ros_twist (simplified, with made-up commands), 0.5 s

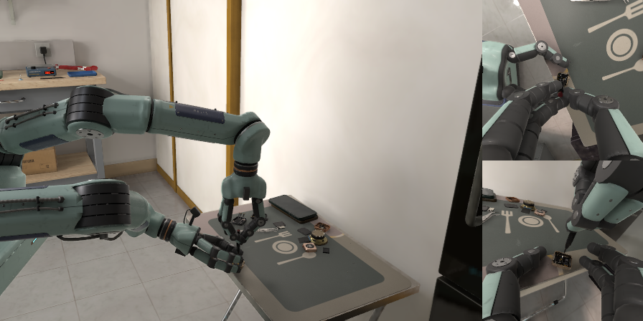R 702 128 27, 93 -12 -33, -4 -97 24, 68, tips 0 -42 179, 15 54 178, -15 44 182. L 716 118 98, -6 0 -100, 99 14 -6, 0, tips 0 10 176, 15 -10 178, -15 2 174. Camera 708 -881 668, 1 94 -34, 100 0 2

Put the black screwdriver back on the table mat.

right_twist: {linear: {x: -0.003, y: -0.004, z: 0.012}, angular: {x: 0.00, y: 0.00, z: 0.00}}
right_gripper: {position: 0.062}
right_thumb: {thumb_x: 0.000, thumb_y: 0.001, thumb_z: -0.013}
right_index: {index_x: 0.000, index_y: 0.000, index_z: 0.000}
right_middle: {middle_x: 0.000, middle_y: 0.000, middle_z: 0.000}
left_twist: {linear: {x: -0.002, y: -0.001, z: 0.001}, angular: {x: -0.01, y: -0.01, z: -0.37}}
left_gripper: {position: 0.000}
left_thumb: {thumb_x: 0.000, thumb_y: 0.000, thumb_z: 0.000}
left_index: {index_x: 0.000, index_y: 0.000, index_z: 0.000}
left_middle: {middle_x: 0.000, middle_y: 0.000, middle_z: 0.000}
